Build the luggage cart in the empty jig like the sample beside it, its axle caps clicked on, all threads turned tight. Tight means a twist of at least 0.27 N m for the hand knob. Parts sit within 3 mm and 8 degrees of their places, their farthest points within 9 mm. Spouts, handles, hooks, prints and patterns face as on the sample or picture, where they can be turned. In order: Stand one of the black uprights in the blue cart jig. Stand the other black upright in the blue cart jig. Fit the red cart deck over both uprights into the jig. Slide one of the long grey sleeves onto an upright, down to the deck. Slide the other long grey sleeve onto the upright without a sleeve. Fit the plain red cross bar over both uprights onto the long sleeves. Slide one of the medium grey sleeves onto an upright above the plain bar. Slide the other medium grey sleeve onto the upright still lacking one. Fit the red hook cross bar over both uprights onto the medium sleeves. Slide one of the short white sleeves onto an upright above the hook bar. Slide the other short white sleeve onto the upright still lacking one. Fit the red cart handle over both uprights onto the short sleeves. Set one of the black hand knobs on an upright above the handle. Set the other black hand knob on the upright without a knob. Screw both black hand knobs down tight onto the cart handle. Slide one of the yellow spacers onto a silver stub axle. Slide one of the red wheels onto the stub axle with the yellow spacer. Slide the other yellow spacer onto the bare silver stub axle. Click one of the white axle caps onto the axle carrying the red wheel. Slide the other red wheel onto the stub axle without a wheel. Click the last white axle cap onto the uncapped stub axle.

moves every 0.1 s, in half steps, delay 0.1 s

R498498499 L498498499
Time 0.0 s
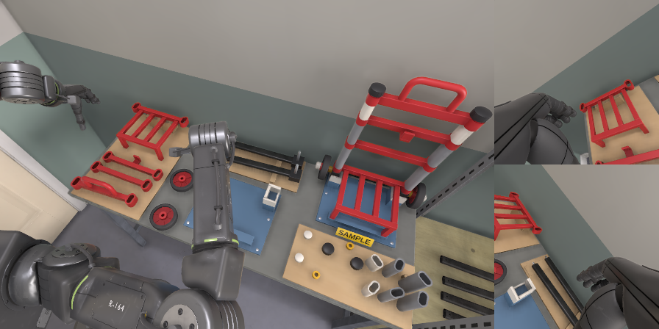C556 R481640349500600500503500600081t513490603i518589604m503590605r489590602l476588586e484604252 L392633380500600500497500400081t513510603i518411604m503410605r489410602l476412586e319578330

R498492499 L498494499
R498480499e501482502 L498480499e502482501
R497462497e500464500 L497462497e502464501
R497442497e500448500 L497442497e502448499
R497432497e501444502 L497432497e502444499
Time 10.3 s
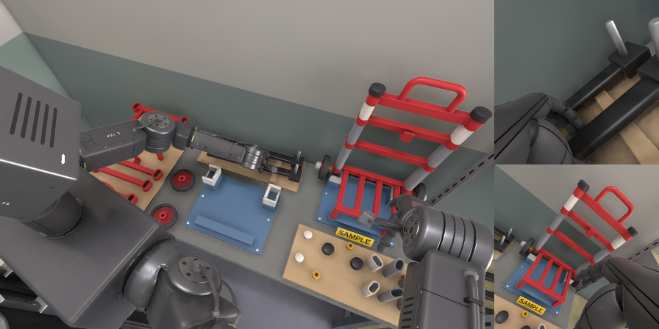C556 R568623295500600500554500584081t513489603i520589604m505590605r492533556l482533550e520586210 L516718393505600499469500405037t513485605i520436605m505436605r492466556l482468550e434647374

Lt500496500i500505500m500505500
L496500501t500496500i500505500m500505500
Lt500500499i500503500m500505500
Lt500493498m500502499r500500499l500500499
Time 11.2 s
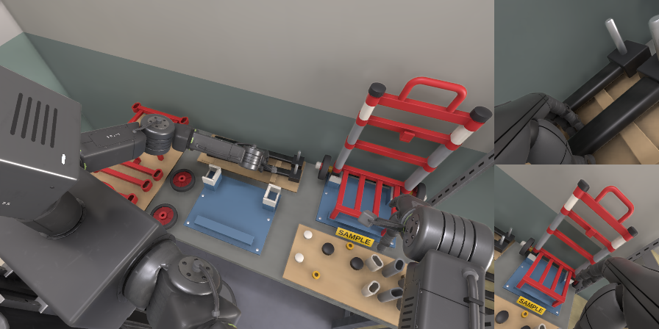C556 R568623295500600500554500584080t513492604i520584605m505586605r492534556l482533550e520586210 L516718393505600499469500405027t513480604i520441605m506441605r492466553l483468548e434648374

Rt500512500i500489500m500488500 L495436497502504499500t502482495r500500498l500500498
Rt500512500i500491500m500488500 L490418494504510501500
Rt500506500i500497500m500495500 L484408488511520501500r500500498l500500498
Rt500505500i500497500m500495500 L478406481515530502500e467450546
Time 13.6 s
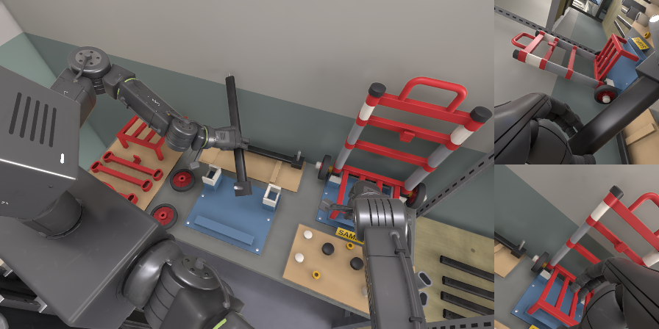C556 R559644316501600509546492588043t513512604i520567606m505567605r492533556l482533550e533595219 L492664374529586542404529507027t513481604i519441605m505442605r491465547l482465543e397611397

R454588607510492497500 L464474491521546494500t500482495r500499499
R454584609510494497500 L465476493521546494500
R455582611 L465478495519546493500
R451578614506496498500 L464480497519544493500
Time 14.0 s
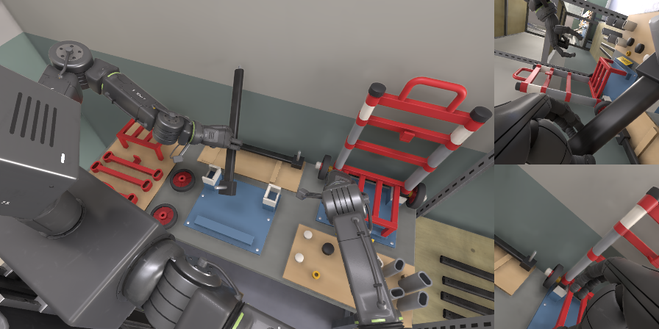C556 R553659334501599514541487590043t513512604i520567606m505567605r492533556l482533550e544623231 L488660373542580543410528534027t513481604i519441605m505442605r492464547l482465543e386608398

R448578617 L465482499519544493500
R444574618501496498500 L465484499521546492500
R445574620501496498500 L465486501520546491500
R445570620501496498500 L465488501520546489500
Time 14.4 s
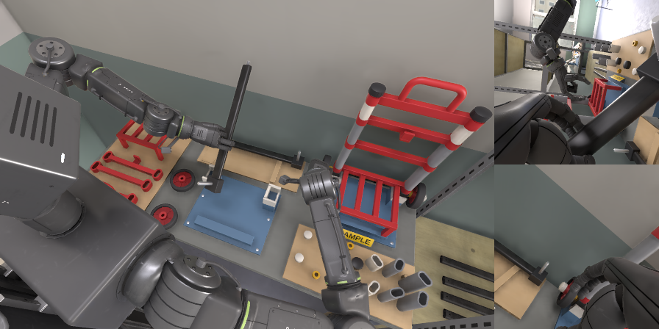C556 R544673354500599516540485591043t513512604i520567606m505567605r492533556l482533550e543653255 L482657372557572539425526561026t512481604i519441605m505441605r492464547l482465543e374604396

R445570620499496498500 L466490503518546489500
R442568619499496496500 L468492502517544487500
R440566619e454542622 L468492504517544487500
R438564620497498495500 L470492504519544485500
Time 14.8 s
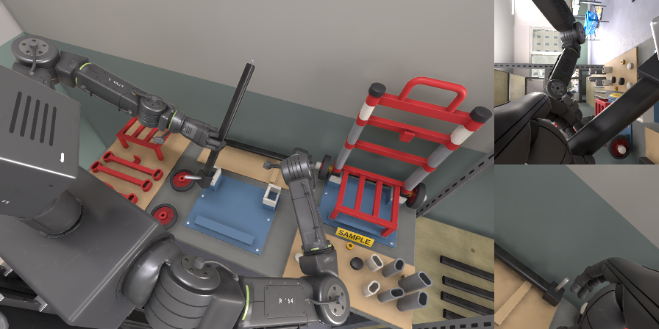C556 R536685374501599516537485592043t513512604i520567606m505567605r492533556l482533550e536663275 L478655372571564530445523580026t512481604i519441605m505441605r492464547l482465543e367603394

R438562620497498495500 L470492506518544483500
R439562615495498495500 L470496506516544481500
R442562610497498495500 L473496507515544479500
R449562598497498495500 L474498505515542477500
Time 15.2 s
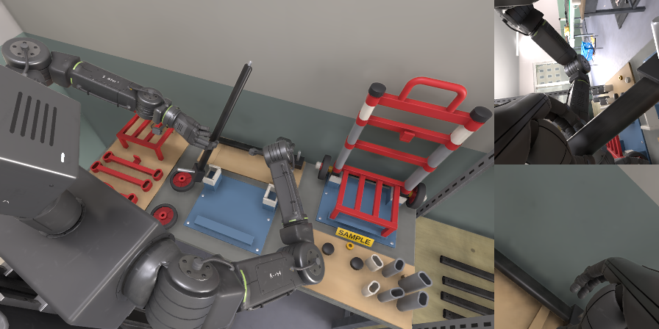C556 R526695393502599513536487592043t513512604i520567606m505567605r492533556l482533550e526666293 L473654373582554517469519593026t512481604i519441605m505441605r492464547l482465543e362605393

R459558581 L475500507514542476500
R472552559 L477502508514540474500
R483542536499500498500 L480504509511540470500
R492530519 L482506509510538468500
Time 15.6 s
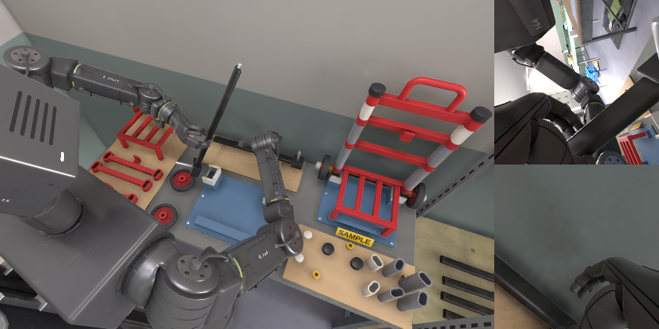C556 R519704406504599512535488593043t513512604i520567606m505567605r492533556l482533550e518667304 L470653374591542500493514599026t512481604i519441605m505441605r492464547l482465543e361611393

L484508508508538467500
R500506500 L486510510506536467500
L488512509506536467500
L488516509504532468500
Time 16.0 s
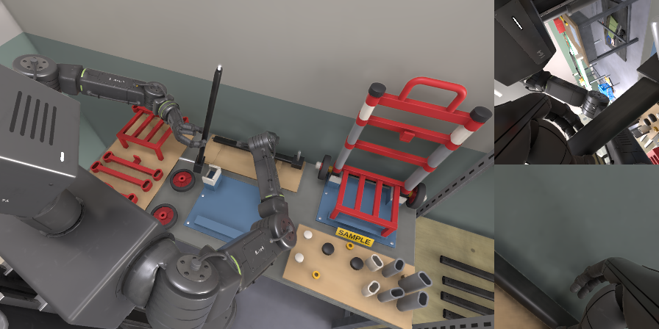C556 R519707408505599511535488593043t513512604i520567606m505567605r492533556l482533550e517667305 L467654375595525482517508598026t512481604i519441605m505441605r492464547l482465543e363617394

L489518507505530472500
L491522506504524476500
L495528503504520482500
L496532501503512489500
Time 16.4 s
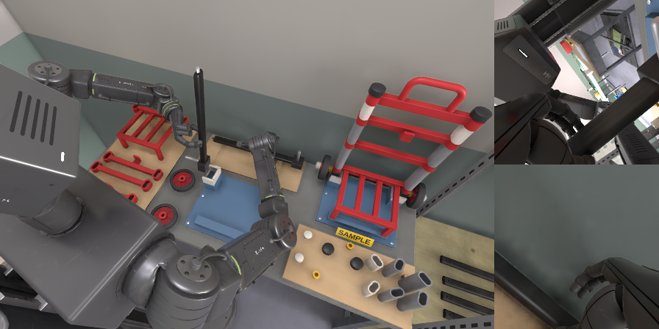C556 R519708407505599511535488593043t513512604i520567606m505567605r492533556l482533550e517667305 L465657377594511467533502594026t512481604i519441605m505441605r492464547l482465543e367622396

L498534499
L499528498501502498500
hold
hold
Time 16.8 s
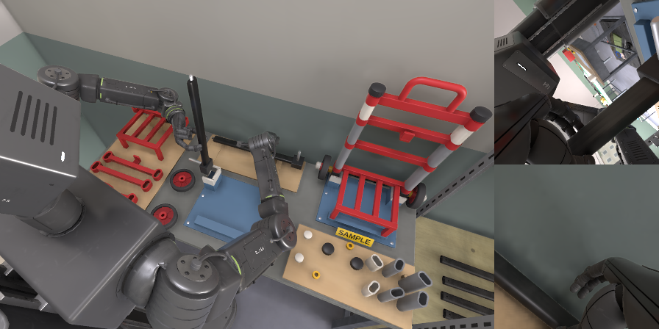C556 R519708407505599511535488593043t513512604i520567606m505567605r492533556l482533550e517667305 L465662377593507463537500593026t512481604i519441605m505441605r492464547l482465543e369625396

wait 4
L501498496
hold
hold
R499498496 L501498496
hold
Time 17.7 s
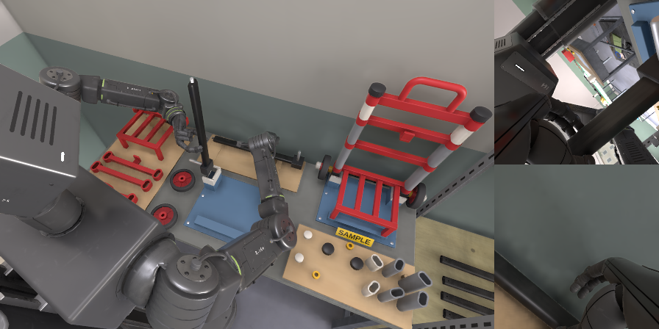C556 R519707407505599511535488593043t513512604i520567606m505567605r492533556l482533550e517667305 L465663377593507463537500593026t512481604i519441605m505441605r492464547l482465543e369625396

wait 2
R501506498 L503504497
R502516499 L505508497
R504528501 L508510498500498500500
R504536501 L508510498
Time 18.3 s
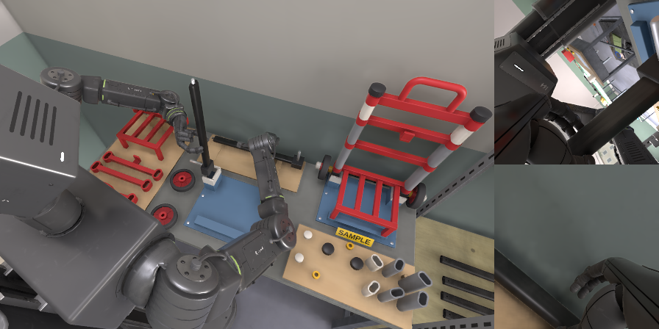C556 R519710408504599511535488593043t513512604i520567606m505567605r492533556l482533550e516668305 L466664376593507463537500593026t512481604i519441605m505441605r492464547l482465543e370626396

R504538501 L506510498
R502538501 L503510497
R501530502 L501510496
R500522500 L499510496
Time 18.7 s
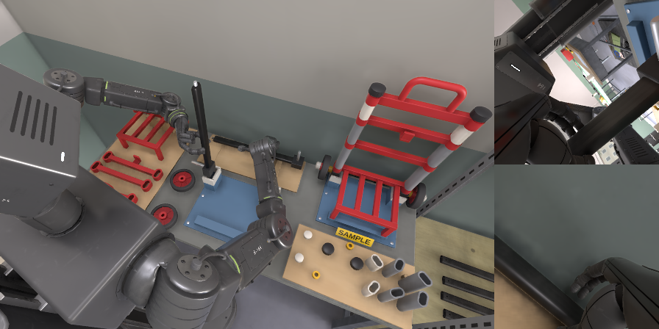C556 R520716408504599511535488593043t513512604i520567606m505567605r492533556l482533550e514668306 L467666377593507464536500593026t512481604i519441605m505441605r492464547l482465543e371627396

L499510496
R499506498 L499510498
L501510498
L501510498
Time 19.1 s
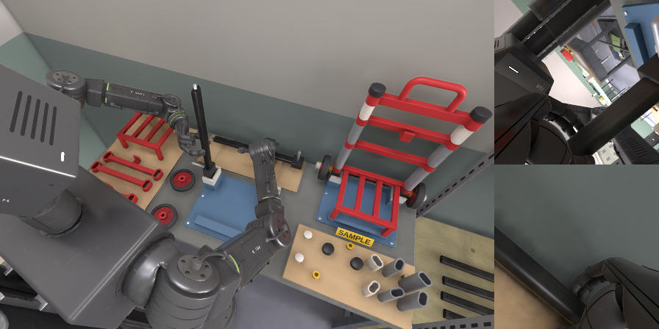C556 R520718408505599511535488593043t513512604i520567606m505567605r492533556l482533550e513669306 L467668377593507464536500593026t512481604i519441605m505441605r492464547l482465543e372628396

hold
hold
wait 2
L505502495
L509506494499498498500
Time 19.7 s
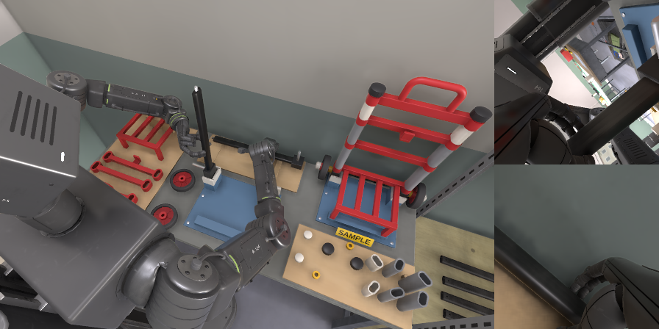C556 R520718408505599511535488593043t513512604i520567606m505567605r492533556l482533550e513669306 L467669377593507464536500593026t512481604i519441605m505441605r492464547l482465543e372629396

L511514493
L507520496499498496500
L501524498
L496524499497500497500
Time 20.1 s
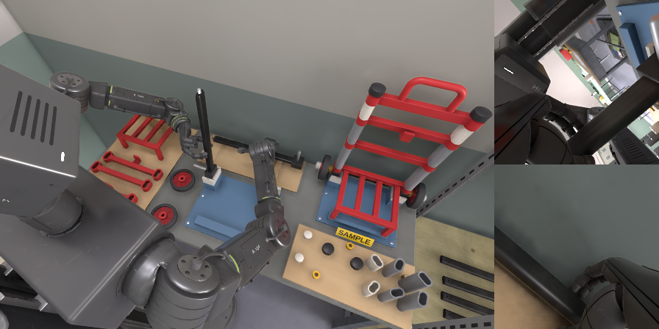C556 R520718408505599511535488593043t513512604i520567606m505567605r492533556l482533550e513669306 L468671376593506465535500594026t512481604i519442605m505441605r492464547l482465543e373631396

L494520500
L492516500
hold
hold
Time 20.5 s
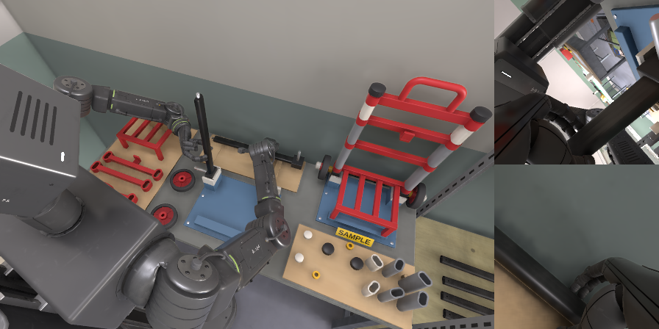C556 R520718408505599511535488593043t513512604i520567606m505567605r492533556l482533550e513669306 L467674376593504465535501594026t512481604i519442605m505441605r492464547l482465543e374633395

hold
R501498498
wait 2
Rt500505500i500495500m500495500 L499500498t501491498i500504499m500504499
R499500498 L498500499t501500500i500501500m500501500
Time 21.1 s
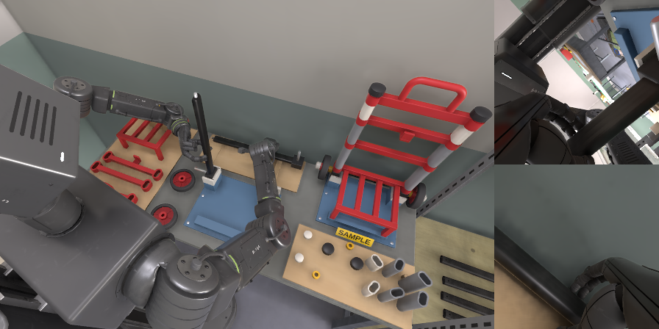C556 R520718408505599511535488593041t513512604i520566606m505566605r492533556l482533550e513669306 L467675377593504465535501594027t512481604i519441605m505441605r492464547l482465543e374633395

Rt500505500i500494500m500495500 Lt500501500i500499500m500499500
R499502498t500504500i500494500m500495500 L498498499t500501500i500498500m500498500
Rt500504500i500494500m500495500 Lt500501500i500497500m500497500
Rt500504500i500494500m500495500 Lt500502500i500497500m500497500
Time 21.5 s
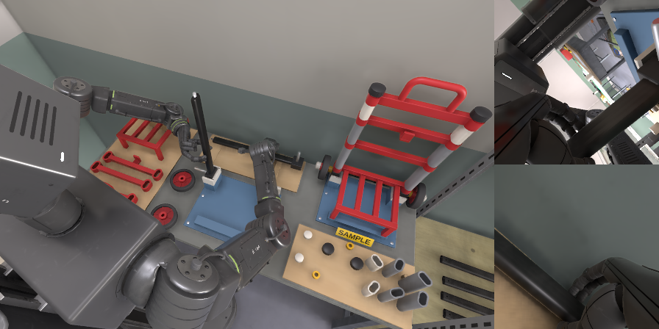C556 R520718408505599511535488593030t513517605i520559606m505560605r492533556l482533550e513669306 L467675377593504465535501594031t511483604i519440605m505440605r492464547l482465543e373633395

Rt500499500i500499500m500497500 Lt501507500i500494500m500493500r500501503l500501502
Rt500507499i500496499m500497499r500500499l500500499 Lt501506500
Rt501515497i499493498m500495498r500500498l500500498 Li500496500r500502506l501502505
Rt502520495i499491497m500493497r500500497l501500498 Lr500500504l500500503
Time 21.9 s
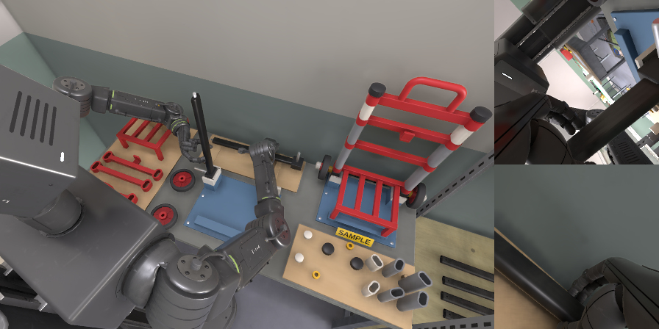C556 R520718408505599511535488593028t513517605i520557606m505558605r492533555l482533550e513669306 L467675377593504465535501594043t512489604i519434605m505433605r492465549l482466545e373633395

R499490496i499491497l501500498 L494496500r500500502l500500503
R499478496t502519495i499489497m500491497r500500498l501501498 L483492505r500500502
R498462492501500502500t501519495r500500498 L470486510e481486499
R499450488501500504500r500500498l500500498 L458482513l500500501e470482497
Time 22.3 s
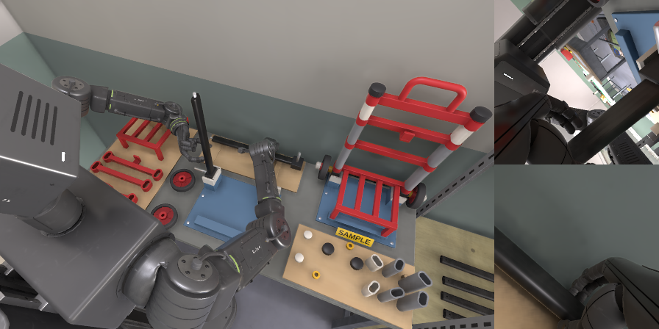C556 R520716408504599511535488593026t513519604i520557605m506557605r492533552l483533547e514669306 L464674378593504465535501594044t512489604i519433605m505432605r492466554l482466548e371632395

R499436480505500511500 L460482515500498500500r500500502e472482497
R501424471511500520500t502519495r500500498l500500498 L470486512499494502500
R504412460516500531500e548496448 L485488512497486505500l501501501
R503404450518500539500e552496437 L494490516496476509500
